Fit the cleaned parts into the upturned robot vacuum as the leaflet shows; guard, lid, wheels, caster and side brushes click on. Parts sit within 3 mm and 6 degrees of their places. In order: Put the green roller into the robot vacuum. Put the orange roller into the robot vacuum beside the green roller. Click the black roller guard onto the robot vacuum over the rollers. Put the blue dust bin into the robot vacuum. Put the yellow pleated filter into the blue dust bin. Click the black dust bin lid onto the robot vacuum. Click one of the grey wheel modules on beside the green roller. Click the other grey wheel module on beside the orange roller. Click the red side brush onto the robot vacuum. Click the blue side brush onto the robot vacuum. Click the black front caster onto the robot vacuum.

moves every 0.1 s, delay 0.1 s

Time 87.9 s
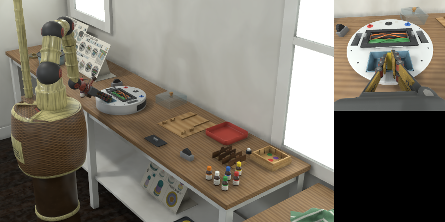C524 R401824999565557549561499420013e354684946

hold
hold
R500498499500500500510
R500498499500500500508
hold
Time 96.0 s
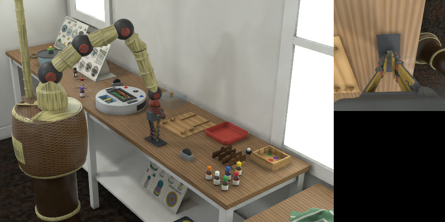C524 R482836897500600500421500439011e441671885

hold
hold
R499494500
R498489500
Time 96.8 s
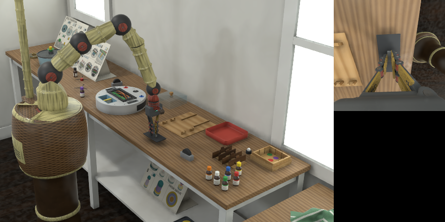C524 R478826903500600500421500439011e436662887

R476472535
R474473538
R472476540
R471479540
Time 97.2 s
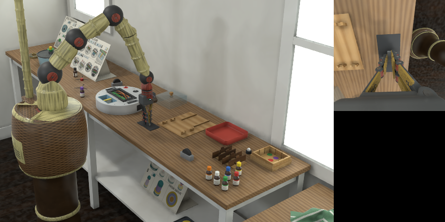C524 R468816918501600499421500439011e425653896

R470485541501499501500
R470490542
R470494543
R469497544501499501500
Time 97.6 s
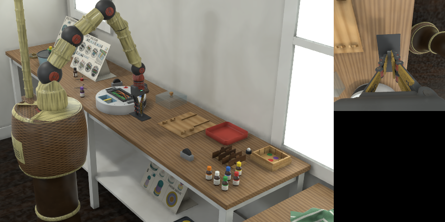C524 R453812938500600499422500438011e415649907

R469499544
R469499543
R469498543501499500500
R469497543
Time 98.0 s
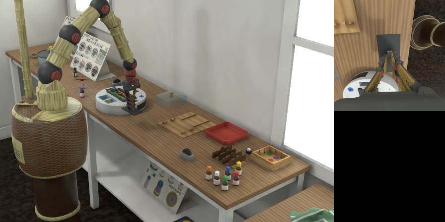C524 R440811957501600499423500437011e406650918

R469496543
R470496544
R470496544
R470497543
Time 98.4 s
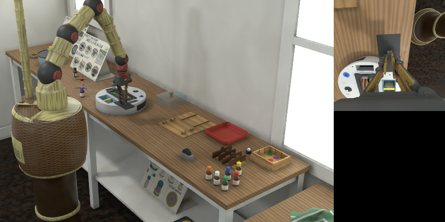C524 R428811974501600499423500437011e396652928

R469498543501501501500
R469500543
R469501543501501501500
R470501542
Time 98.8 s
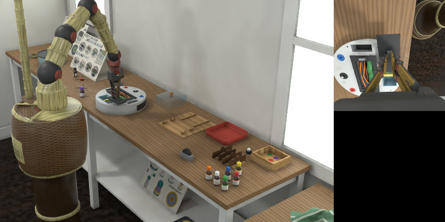C524 R415811993500600499422500438011e387656938

R471501541501502500500
R473503538
R478505530501501500500
R484507521501501501500
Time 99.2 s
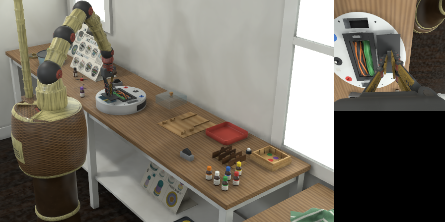C524 R403814999501600499420500440011e380662946

R492506511
R497504503
hold
hold
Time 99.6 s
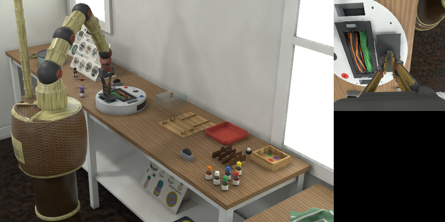C524 R401816999500600500420500440011e379665948

hold
hold
R500499499
hold
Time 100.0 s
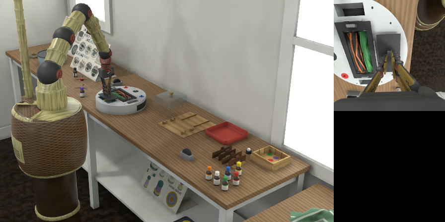C524 R401816999500600500420500440011e379665949

hold
R501498497
hold
hold
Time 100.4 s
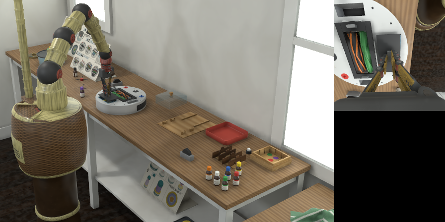C524 R402816999500600500420500440011e379665948

hold
R497500499
R495501498
R496502498
R499503499
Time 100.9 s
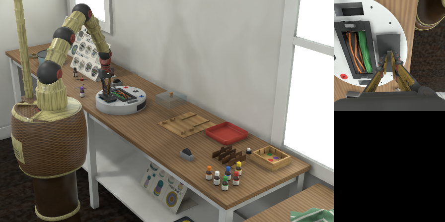C524 R400817999500600500420500440011e379666949

R500503499
R499502499
R499501499
hold
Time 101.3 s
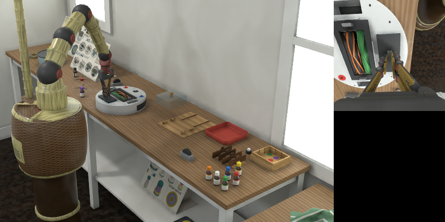C524 R400819999500600500420500440011e379667950

R500499498
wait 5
R499498498
hold
hold
hold
R500500498
R500503498
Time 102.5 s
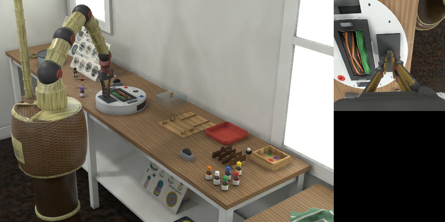C524 R400819999500600500420500440011e379667950

R500506498
R499508498
hold
R499507498500500501500
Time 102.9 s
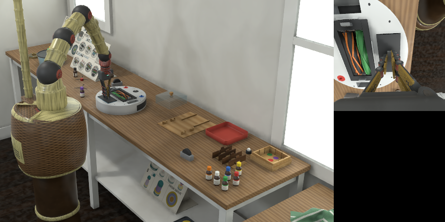C524 R400820999500600500420500440011e379668950

hold
hold
R499503498
R499499498501500501511
R499498498
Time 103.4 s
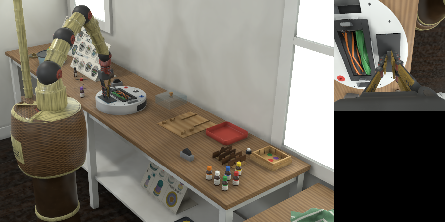C524 R400820999500600499420500440011e379668950

hold
hold
hold
R500498498500500500500
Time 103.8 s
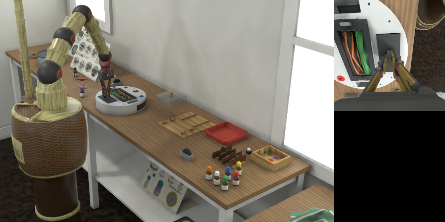C524 R400820999499600500420499440020e379668950

hold
hold
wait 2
R500495499
R500492499
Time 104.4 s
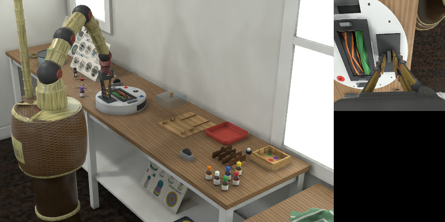C524 R400820999500600499420499440022e379667950

R500486498
R501481496
R506478490499500499500
R512479481498500498518
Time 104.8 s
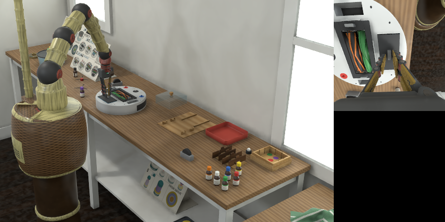C524 R401813999500600499420500440022e379662947

R520483471496499497500
R527488463495498497500
R531492458494499496500
R532493456494499495500
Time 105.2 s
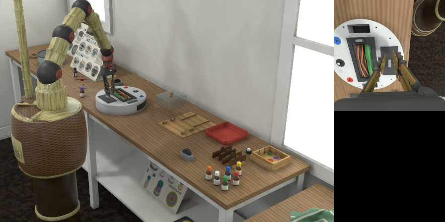C524 R412807997505600493421500439035e383656940

R532493455494499495500
R532493455494499495500
R532494455493500495500
R532495455493500495500
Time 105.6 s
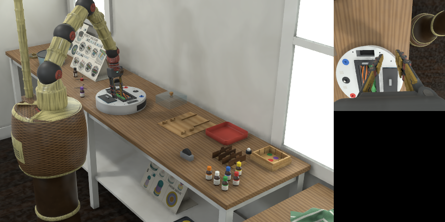C524 R425805980511598486422500438040e389652933

R533495455493500494500
R533495454493500494500
R533495455494500495500
R533496455494501495500
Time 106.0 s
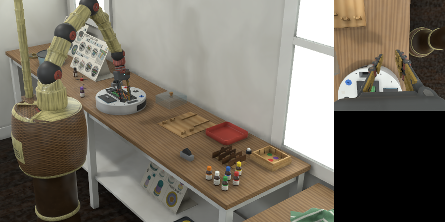C524 R439804962517596477422500438040e395650927

R533497454493501495500
R533497455493500494500
R533498455494500494500
R532499454494501494500
